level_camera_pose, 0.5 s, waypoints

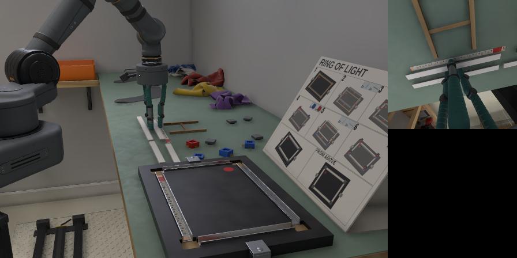R -133 363 1210, 0 100 0, 71 0 -71, 27. Base. Camera 381, 0 30 95, 100 0 0
R467591553500600500571500429027 B500500500

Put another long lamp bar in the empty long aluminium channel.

R466586552500600500571500429019
